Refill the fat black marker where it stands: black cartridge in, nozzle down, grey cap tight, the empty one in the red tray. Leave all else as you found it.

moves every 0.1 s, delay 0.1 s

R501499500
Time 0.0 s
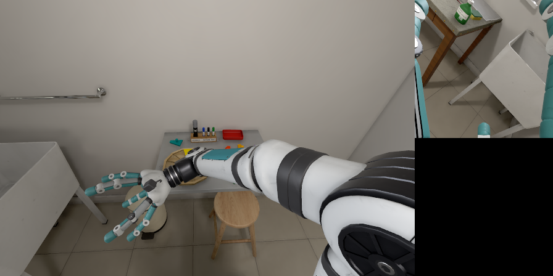C538 R441604310414522454461530587158t500410647i585472647m553573647r447573647l415472647e542535267

B503504500
B510513500
B519525500
B528535500
B533542500
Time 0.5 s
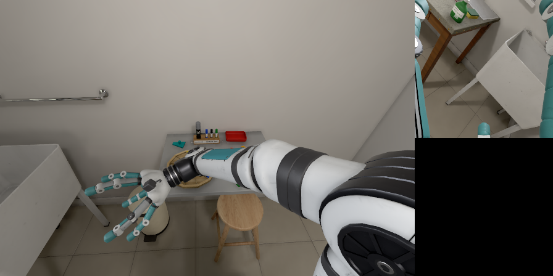C538 R440604311414522455461529587158t500410647i585472647m553573647r447573647l415472647e541535268

B534544500
B532541500
B527534500
B519525500
B509513500
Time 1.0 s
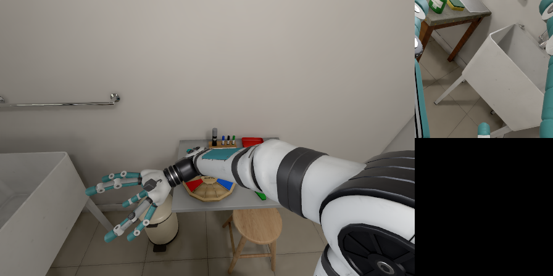C538 R441604310414522454461530587158t500410647i585472647m553573647r447573647l415472647e544535266

hold
hold
hold
hold
hold
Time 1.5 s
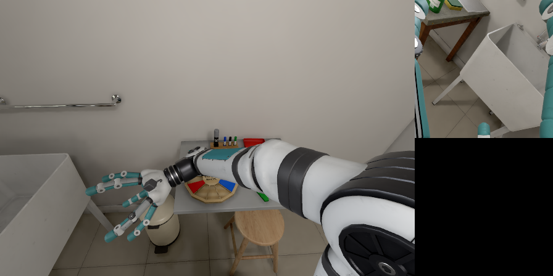C538 R441604311414522454461530587158t500410647i585472647m553573647r447573647l415472647e542535268

hold
hold
hold
R501498499
R501494500e500495500
R501488500e499488501
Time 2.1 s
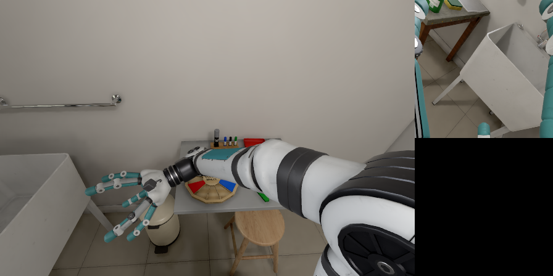C538 R441604310414522454461530587158t500410647i585472647m553573647r447573647l415472647e542535267

R501483499e499482501
R501479499e500480500
R501474500e501479498
R501473500e501479498
R501477499e500479500
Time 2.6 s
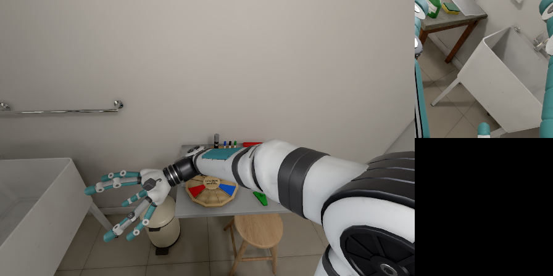C538 R441602311414522454461530587158t500410647i585472647m553573647r447573647l415472647e543534267

R501478499e500479500
R501480500e499479501
R501480500e499479501
R501479499e500479500
R501478499e500479500
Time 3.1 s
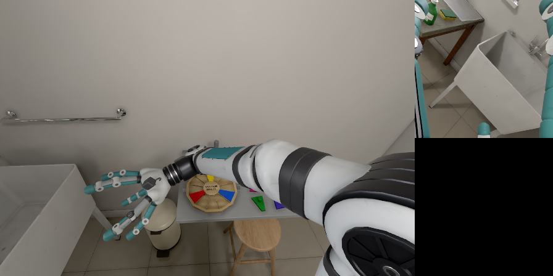C538 R441603311414522454462530587158t500410647i585472647m553573647r447573647l415472647e543534267

R502478499e500479500
R502478500e500479500
R501478500e500480501
R501479500e499480501
R501479499e500480501
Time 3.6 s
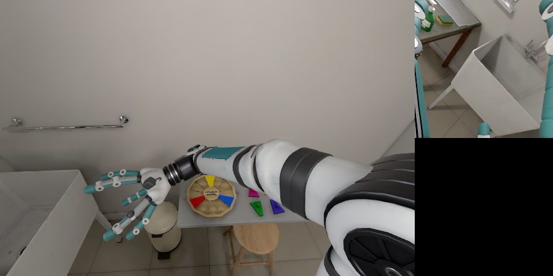C538 R441602311414522454461530587158t500410647i585472647m553573647r447573647l415472647e543534267

R501479499e500480500
R501480499e499480501
R501479500e499480501
R501480500e499480501
R501484499e498480502
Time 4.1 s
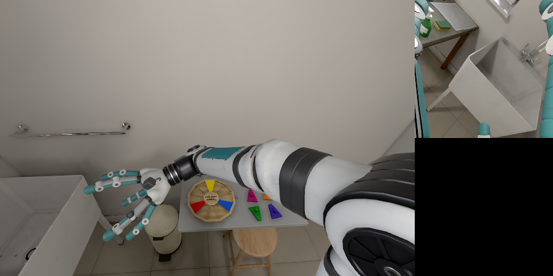C538 R441602311414522454461530587158t500410647i585472647m553573647r447573647l415472647e543534267

R502489499e498484503
Re499492502
R501498500
hold
hold
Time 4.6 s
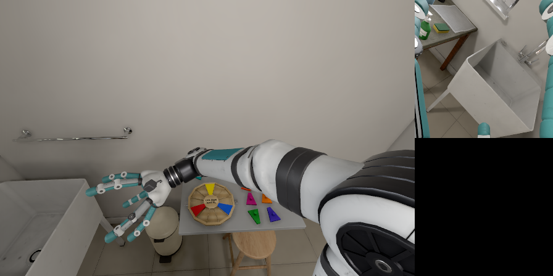C538 R441604311414522454461530587158t500410647i585472647m553573647r447573647l415472647e542535268

hold
R501501507499500497500t500503500i497501500m498498500r502498500l503501500
R501505517497500493500t500506500i494502500m496495500r504495500l506502500
R501509527495501489500t500509500i492503500m495493500r505493500l508503500
R501513533494502485500t500510500i491503500m494492500r506492500l509503500
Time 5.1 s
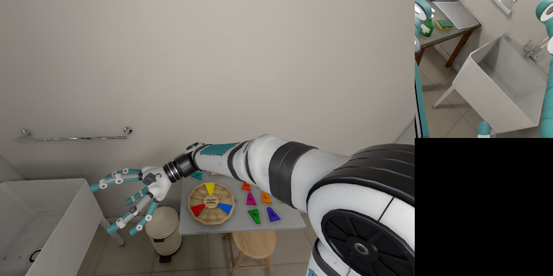C538 R441607318416529454465537586151t500416647i579474647m549568647r451568647l421474647e539536273

R503515537494502484500t500509500i490503500m494492500r506492500l510503500
R505516539494503484500t500507500i490503500m494491500r506491500l510503500
R507517540495505483500t500505500i490503500m494491500r506491500l510503500
R508517540495505483500t500505500i490503500m494491500r506491500l510503500
R510518540496506484500t500506500i490503500m494491500r506491500l510503500
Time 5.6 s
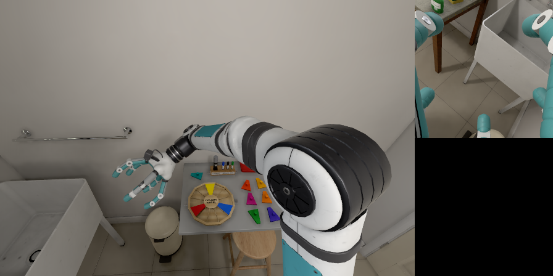C538 R443616337424547454483554583124t500428647i566479647m540556647r460556647l434479647e534539284

R512519541496507484500t500507500i490504500m494491500r506491500l510504500
R514518541496508484500t500508500i489504500m493491500r507491500l511504500
R515519540497508484500t500509500i489504500m493491500r507491500l511504500
R517519539498509485500t500509500i489503500m493491500r507491500l511503500
R518519540498510485500t500509500i489503500m493491500r507491500l511503500
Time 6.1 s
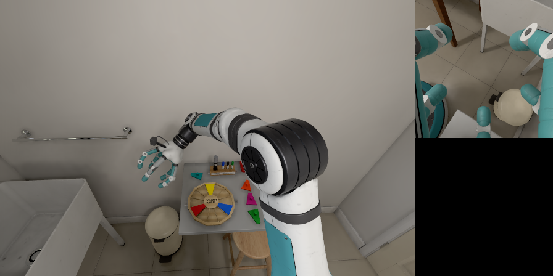C538 R450628360436565459512561578094t500440647i550484647m531542647r469542647l450484647e529546299

R520519539498510485500t500509500i489503500m493490500r507490500l511503500
R521519539498510485500t500509500i494502500m497495500r503495500l506502500
R522518538499511486500t500510500i494502500m497495500r503495500l506502500
R523518538500512486500t500511500
R525518537500512486500t500504499i495502499m496495499r504495499l505502499
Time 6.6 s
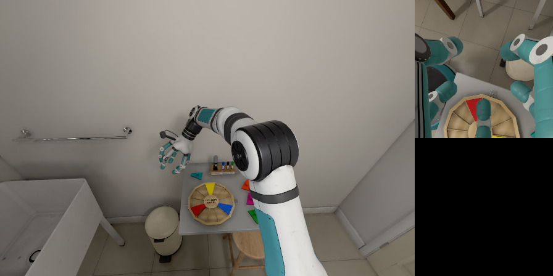C538 R461639383449580468543556570068t500454647i538487647m524532647r476532647l462487647e528554311

R526518536500512486500t500513496i481506493m488484493r512484493l519506493
R527518536501512487500t500503500i500500499m500501500r500501500l500500499
R528517535501513488500t500506499i495502498m497496498r503496498l505502498
R529516534501513488500t500498502i509497503m506508503r494508503l491497503
R530516534502513488500
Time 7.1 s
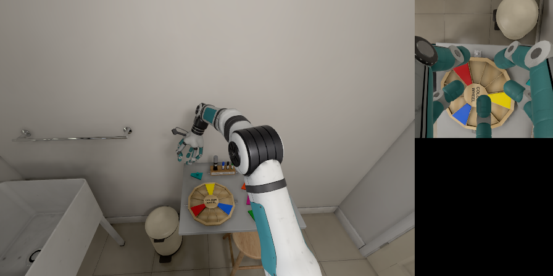C538 R476650404464591478571542556049t500464646i529490644m518525645r482525645l471490644e528564322

R531515533502514488500
R532515531503514488500t500499500
R532514530503514488500
R532513529503514489500l499500500
R534513528504514490500
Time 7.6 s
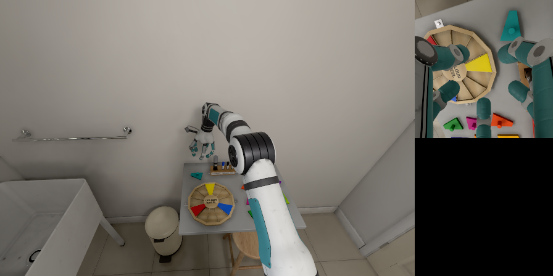C538 R493659422481597488591522536060t500462647i535488647m522530647r478530647l465488647e529575331

R534513527504514490500
R533511525504514490500
R531510522504513491500
R524507516504510493500
R516504510503506495500
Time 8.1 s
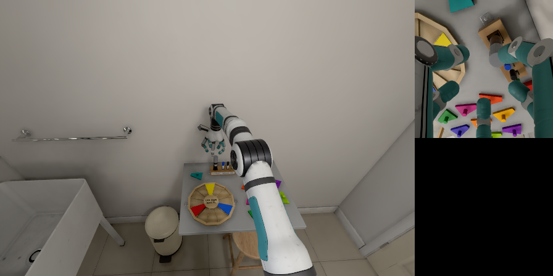C538 R512666437498600498599503510060t500462647i536488647m522531647r478531647l464488647e532587339

R509501504502503498500
hold
R501499499
hold
hold
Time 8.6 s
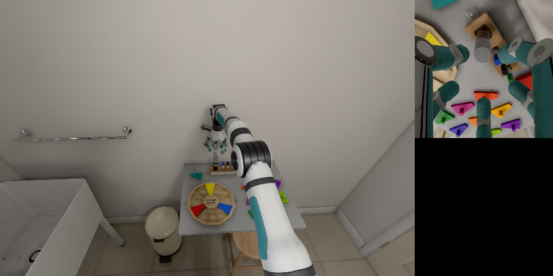C538 R514667439499600500600501508060t500462647i536488647m522531647r478531647l464488647e533588339

hold
hold
R502498498
R502498497
R502498497
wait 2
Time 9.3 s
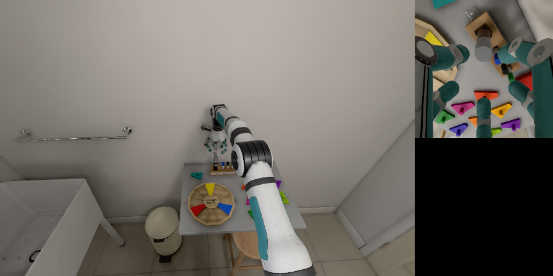C538 R515667438499600500600501508060t500462647i536488647m522531647r478531647l464488647e533587339

R500506499t500501500i499500500m499499500r501499500l501500500
R500514499t500504500i496501500m497496500r503496500l504501500
R499519499t500508500i493503500m495493500r505493500l507502500
R499520500t500505500i496502500m497496500r503496500l509503500
R499521499t500505500i495502500m497495500r503495500l505502500
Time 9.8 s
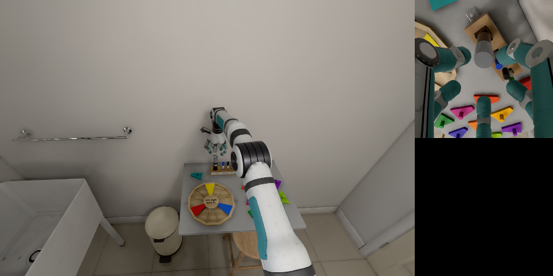C538 R514674438499600500600501508049t500468647i531490647m519526647r481526647l468490647e532591340

R499520499t500505500i495501500m497496500r503496500l505502500
R499518499t500508497i489503496m493490495r507490495l509503496
R499514499t500501500i499500500m499499500r501499500l501500500
R500507499t500500501i500500501l499500501
R501501499m502503502r498503502
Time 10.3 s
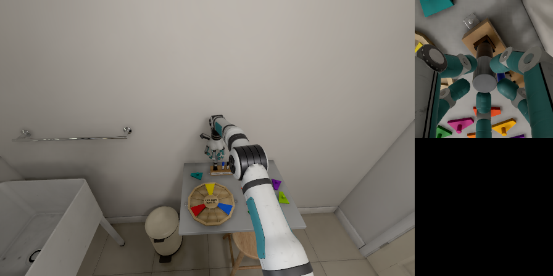C538 R513683439499600500600501508032t500475645i523492645m514519645r486519645l477493645e532594341

hold
hold
Rt500502500i498501500m499499500r501499500l502500500
Rt500506500i495502500m497496500r503496500l505501500
Ri495502500l505502500
Rt500506500i494502500m497496500r503496500l505502500
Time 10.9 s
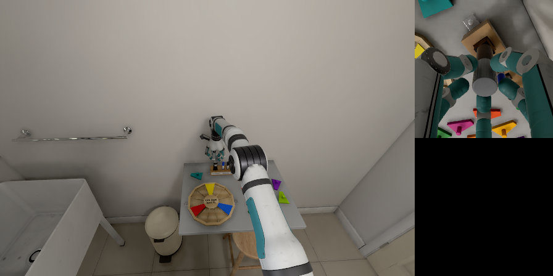C538 R513684439499600500600501508032t500477647i523493647m514520647r486520647l477492647e532594341

Rt500506500i494502500m497496500r503496500l506502500
Rt500506500i494502500m497496500r503496500l506502500
Rt500501500i494502500m500499500r501500500l506502500
Rt500504497i495502497m497496497r503496497l505501497
Rt500508495i489503493m493491494r507490494l510503494
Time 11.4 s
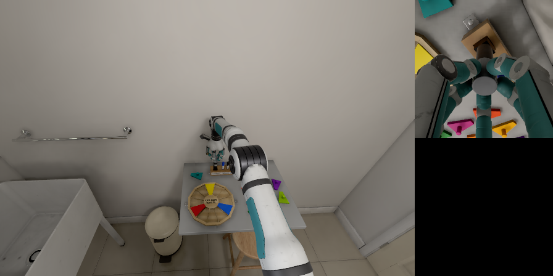C538 R513683439499600500600501508025t500482648i518494649m513517648r487518648l482494648e532594342

Rt500512494i484505490m490486491r510486491l515505491
R501499499500496500500i484505490m490486491r510486491l515505491
R501498499500478500500t500511494i485505491
R501498498500459500500
R501498498501450500500r511487491l514507491
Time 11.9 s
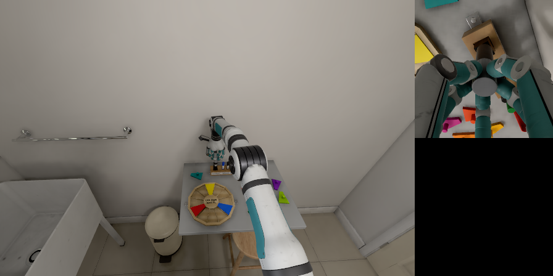C538 R513684439500600500592500539022t500484646i517497646m509518646r485514647l484492647e532595341

R501498499501447500500i484501491m495484491r514490491l513510491
R501498499500447500500t500510495i484499492m496483492r516491492l512512492
R501498499500447500500
R501499499500447500500r512488492l513509492
R501499499500448500500i484504491m490486491r510487491l513506492
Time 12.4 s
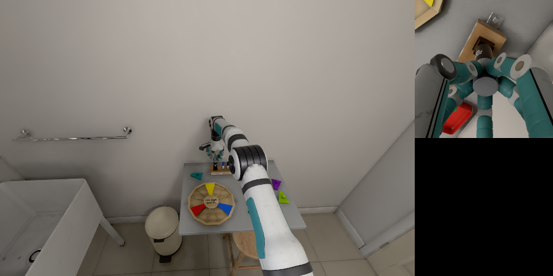C538 R513684439500600500527500596022t500483646i517494647m513516647r490517647l483496646e532594341

R501499499500448500500
R501499499500447500500i484506491m488487491r508486491l513504492
R501499499500447500500
R500499498500448500500
R500499498500448500500
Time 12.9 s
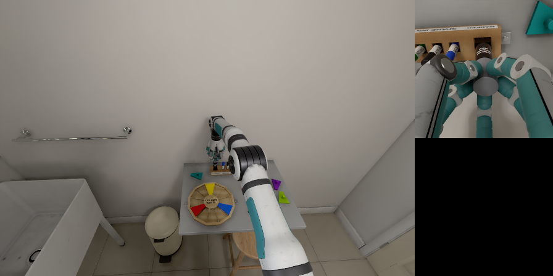C538 R513684439500600500434500575022t500483646i517495647m512516647r489516646l483495646e532595342

R501499499500448500500
R501499499500448501500
R501499499501447501500i484505491l512507493
R501499499501447500500
R501499499500448500500
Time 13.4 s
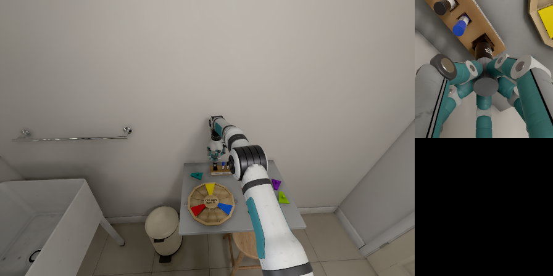C538 R513683439500600500403500475022t500484646i517495647m512517647r488516646l483495646e532594342

R500499499500448500500
R501500499501448500500
R501500498501451500500
R501500498500469500500
hold
